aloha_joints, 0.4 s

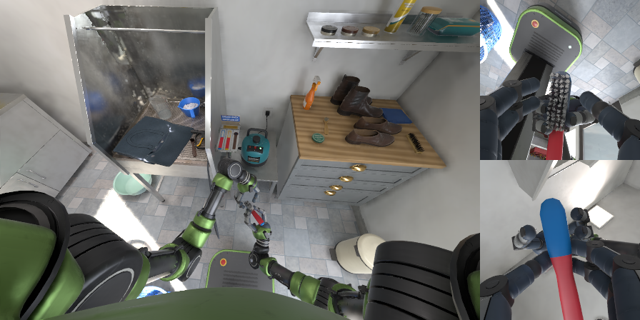R joints -61 -16 64 -124 -96 73, 342 -30 915, 62 47 63, -61 80 0, 13, tips 0 -14 144, 12 17 146, -12 15 146. L joints -23 1 112 36 -94 157, 378 -8 918, -36 -9 -93, 45 -89 -9, 44, tips 0 31 146, 12 -30 147, -12 -30 147. Torso joints 660. Base. Head 5 55. Camera 104 6 1655, 57 5 -82, 9 -100 0
[-0.402, 0.025, 1.962, 0.623, -1.643, 2.747, 0.35, 0.000, 0.031, 0.146, 0.012, -0.030, 0.147, -0.012, -0.030, 0.147, -1.060, -0.275, 1.112, -2.159, -1.679, 1.271, 0.10, 0.000, -0.014, 0.144, 0.012, 0.017, 0.146, -0.012, 0.015, 0.146, 0.660, 0.000, 0.000, 0.000, 0.086, 0.959]

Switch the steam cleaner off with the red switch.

[-0.407, -0.001, 1.938, 0.628, -1.599, 2.727, 0.35, 0.000, 0.031, 0.146, 0.012, -0.030, 0.147, -0.012, -0.030, 0.147, -1.059, -0.275, 1.112, -2.160, -1.679, 1.271, 0.00, 0.000, 0.003, 0.137, 0.012, 0.000, 0.139, -0.012, 0.000, 0.140, 0.660, 0.000, 0.000, 0.000, 0.085, 0.960]
